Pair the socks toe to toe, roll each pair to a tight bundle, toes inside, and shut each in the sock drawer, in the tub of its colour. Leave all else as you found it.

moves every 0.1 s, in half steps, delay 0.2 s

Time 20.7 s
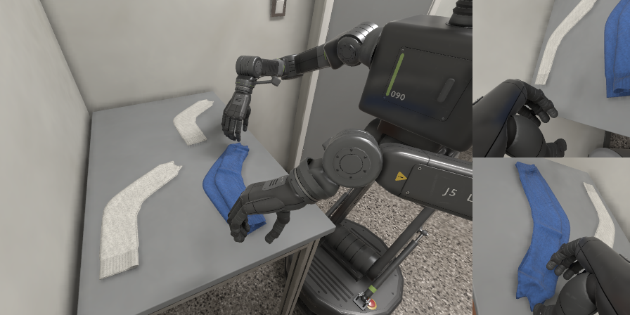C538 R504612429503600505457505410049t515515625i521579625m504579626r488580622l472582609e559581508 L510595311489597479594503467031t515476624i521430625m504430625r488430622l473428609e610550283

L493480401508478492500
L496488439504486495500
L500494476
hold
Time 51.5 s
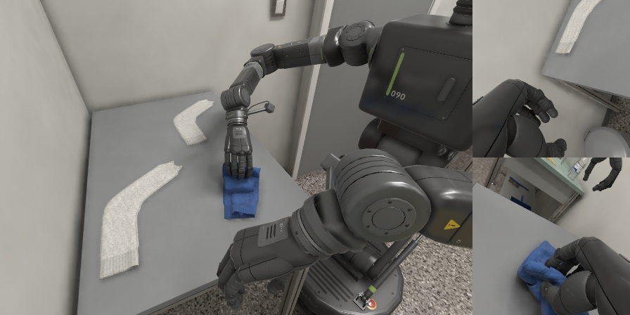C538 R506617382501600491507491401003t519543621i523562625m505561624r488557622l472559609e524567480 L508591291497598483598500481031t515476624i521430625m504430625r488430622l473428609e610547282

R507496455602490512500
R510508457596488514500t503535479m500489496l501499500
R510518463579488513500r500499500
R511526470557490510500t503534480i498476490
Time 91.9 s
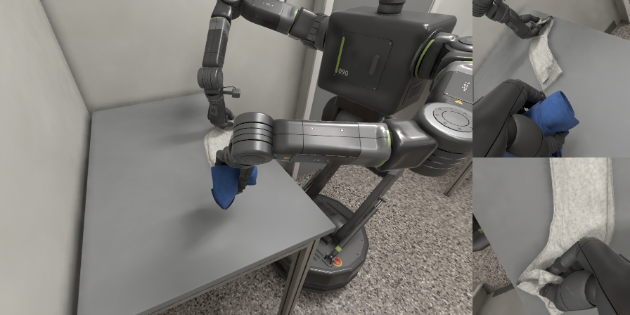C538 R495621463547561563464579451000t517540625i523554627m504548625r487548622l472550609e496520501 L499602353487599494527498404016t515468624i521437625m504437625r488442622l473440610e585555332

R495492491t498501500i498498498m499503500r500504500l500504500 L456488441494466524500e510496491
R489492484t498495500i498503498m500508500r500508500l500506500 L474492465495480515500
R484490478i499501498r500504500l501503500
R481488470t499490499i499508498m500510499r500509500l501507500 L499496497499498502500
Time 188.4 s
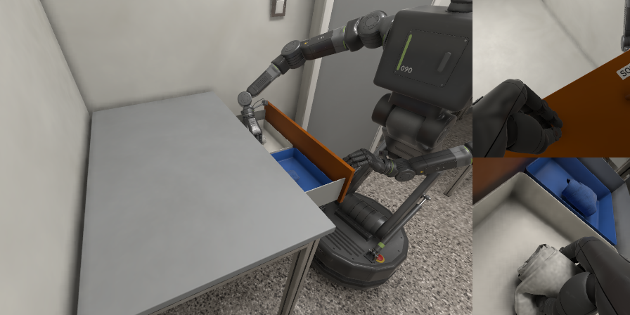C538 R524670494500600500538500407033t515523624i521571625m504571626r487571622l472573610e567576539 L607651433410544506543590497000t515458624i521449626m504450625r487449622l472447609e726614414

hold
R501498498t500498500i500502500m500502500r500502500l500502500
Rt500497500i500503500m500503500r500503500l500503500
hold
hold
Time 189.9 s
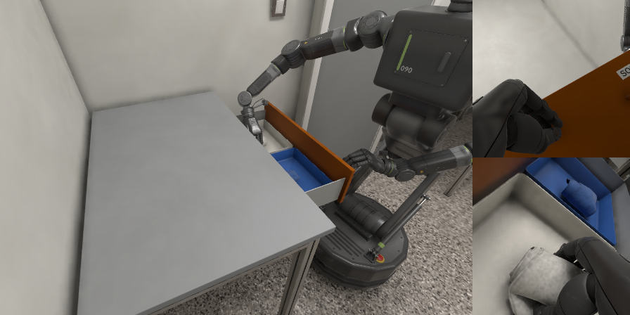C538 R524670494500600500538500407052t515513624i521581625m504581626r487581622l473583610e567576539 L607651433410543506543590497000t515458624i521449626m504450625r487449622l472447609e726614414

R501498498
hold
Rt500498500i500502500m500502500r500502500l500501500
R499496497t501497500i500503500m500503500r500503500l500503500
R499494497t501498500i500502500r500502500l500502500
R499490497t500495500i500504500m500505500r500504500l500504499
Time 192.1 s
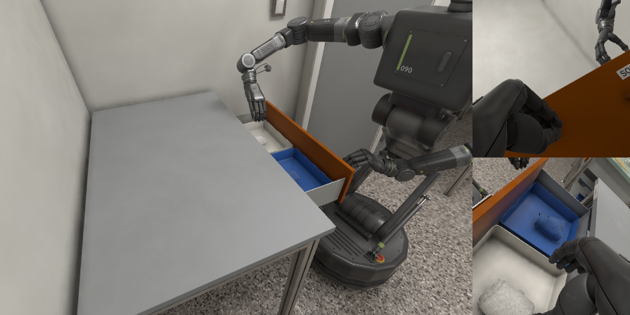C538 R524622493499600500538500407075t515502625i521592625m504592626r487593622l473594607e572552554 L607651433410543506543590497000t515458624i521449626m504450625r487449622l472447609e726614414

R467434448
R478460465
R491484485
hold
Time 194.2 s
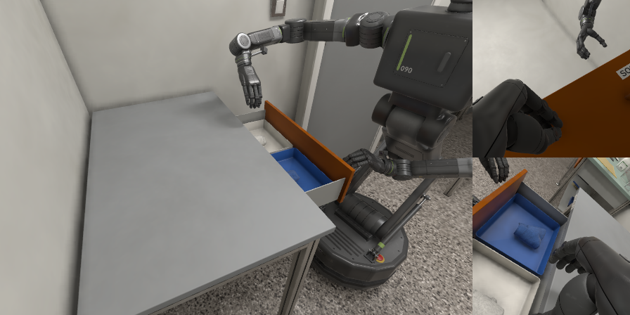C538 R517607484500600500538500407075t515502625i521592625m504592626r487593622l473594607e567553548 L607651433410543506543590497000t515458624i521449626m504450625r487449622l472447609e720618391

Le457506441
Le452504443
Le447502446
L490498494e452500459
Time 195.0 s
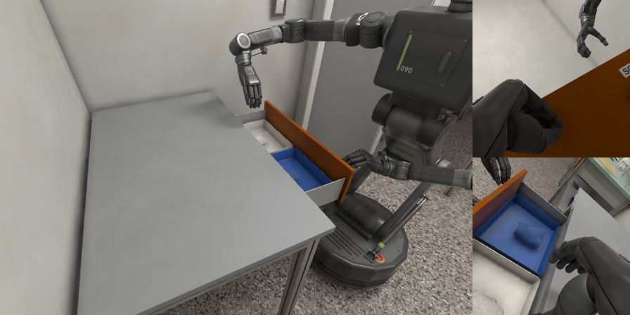C538 R517607484500600500538500407075t515502625i521592625m504592626r487593622l473594607e567553548 L603651431410544506543590497000t515458624i521449626m504450625r487449622l472447609e704619374

L401498453500488500500e443512511
L377500443500484500500e428514518
L370502438501482498500t501496499i499503499e419512523
L370500438501480498500
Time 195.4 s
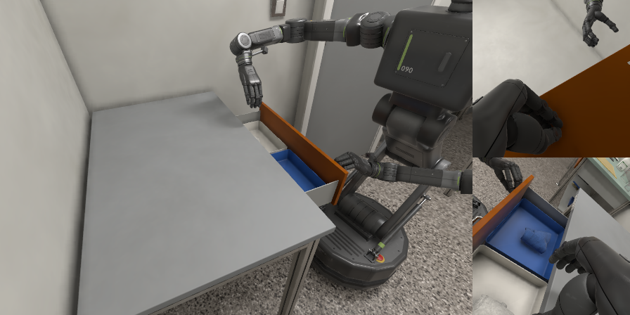C538 R518607484500600500538500407075t515502625i521592625m504592626r487593622l473594607e567553548 L586651424410543499543590500000t515459624i521449626m504452624r489455619l473448609e694622376

L372500439500480500500t501496499
L377498441500480500500
L385498442500484500500t500496499
L400498448500488500500t500497498i500502499e413486516
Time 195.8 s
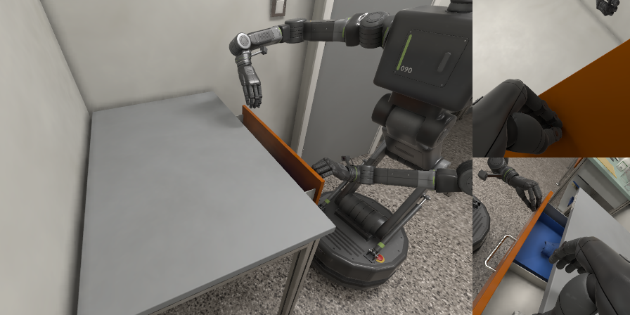C538 R517607484500600500538500407075t515502625i521592625m504592626r487593622l473594607e567553548 L562651414411544488543590506000t515459624i521450626m504453623r488454619l473447609e678623383

L415498454500490500500e420484510
L435498464
L453498472
L468498478500498500500
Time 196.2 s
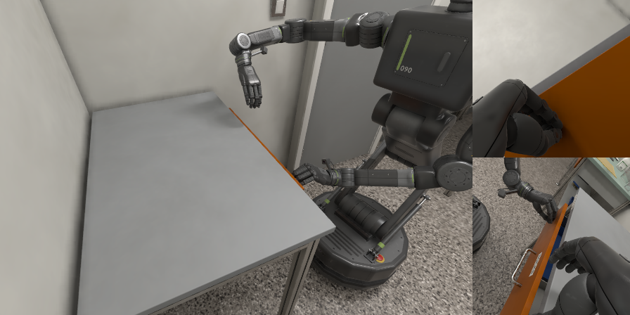C538 R517607484500600500538500407075t515502625i521592625m504592626r487593622l473594607e567553548 L546651406412544482543590509000t514460624i521451625m504453623r488453620l473447609e664620385

L476498484
L484498487
L487500488
L489500489i501500500
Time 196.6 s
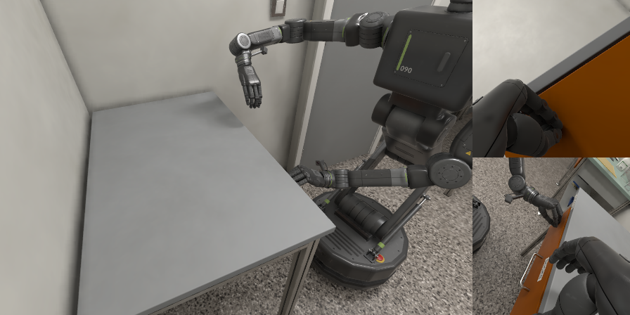C538 R517607484500600500538500407075t515502625i521592625m504592626r487593622l473594607e567553548 L542651404412544481543590509000t514460624i521451625m504453623r488452620l473447609e660619386

L489500489
L489500489
L489498489
L489498489
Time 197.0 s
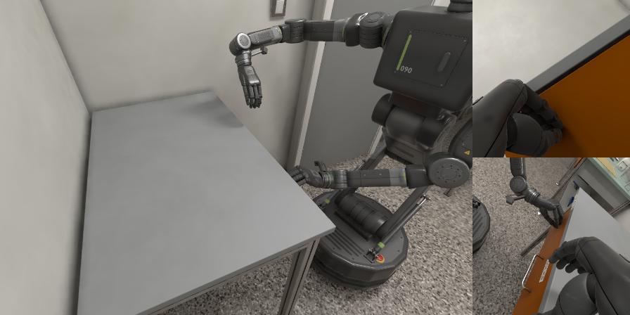C538 R517607484500600500538500407075t515502625i521592625m504592626r487593622l473594607e567553548 L541651404412544481543590509000t515460624i522451625m504453623r488452620l473447609e658619386

Li499500500
L491500490
hold
Li500499500
hold
Lt500497499
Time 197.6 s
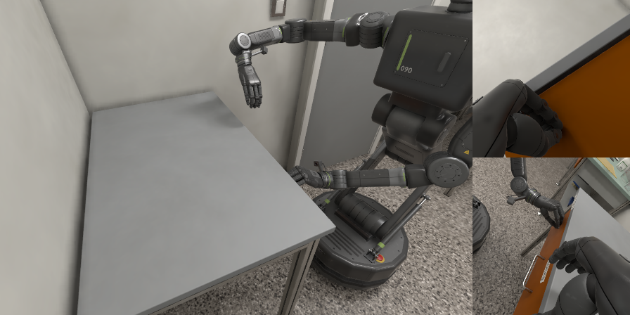C538 R517607484500600500538500407075t515502625i521592625m504592626r487593622l473594607e567553548 L540651404412544481543590509000t514461624i521451624m504454623r488453620l473447609e658619386

hold
L491500490
L497498492t500497499i500498501m500496502r499495502l500499500
L511494500t500505500i501490502m499489503r499490502l499493501
L531490508t500517501i501483502m499478503r499480503l499482501
L554486522t500522501i500476501m500475502r498475502l500479500
L567484527t500517500i500481499m500483499r501483500l500487499
L563484526i499489499m500491499r501490499l501492499e555514497
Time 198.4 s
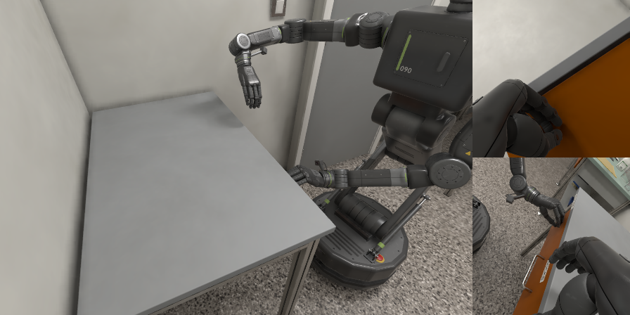C538 R517607484500600500538500407075t515502625i521592625m504592626r487593622l473594607e567553548 L544650405412544481543590509017t514470624i522439626m504438626r487438622l472435611e664621386

L548488520l500495499
L526494511
Li500501500
Lt501499500
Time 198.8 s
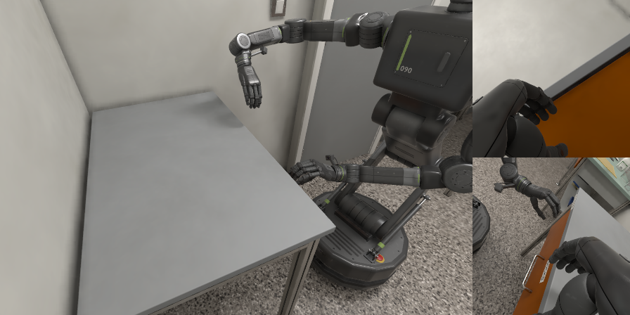C538 R517607484500600500538500407075t515502625i521592625m504592626r487593622l473594607e567553548 L555647410412544481543590509043t514482624i521424626m504425625r488424622l472423609e673623385

hold
hold
hold
hold
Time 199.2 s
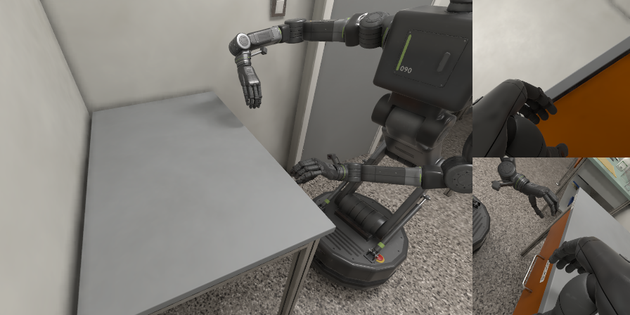C538 R517607484500600500538500407075t515502625i521592625m504592626r487593622l473594607e567553548 L555647410412544481543590509042t515482624i521425626m504425625r488424622l472422609e673623385

hold
hold
hold
L501498498
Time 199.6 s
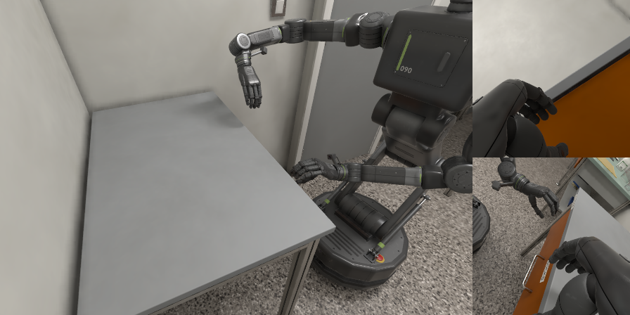C538 R517607484500600500538500407075t515502625i521592625m504592626r487593622l473594607e567553548 L555647410412544481543590509042t515482624i521425626m504425625r488424622l472422609e673623385

hold
hold
hold
hold
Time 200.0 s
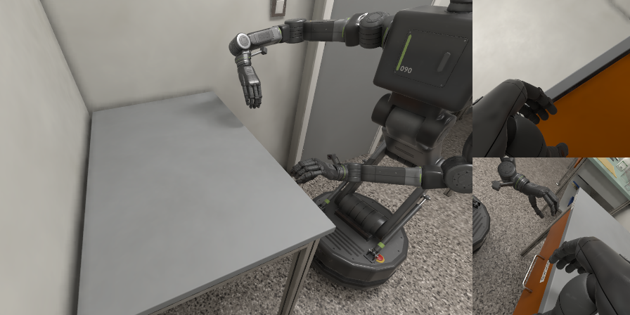C538 R517607484500600500538500407075t515502625i521592625m504592626r487593622l473594607e567553548 L555647410412544481543590509042t515482624i521425626m504425625r488424622l472422609e673623385

done
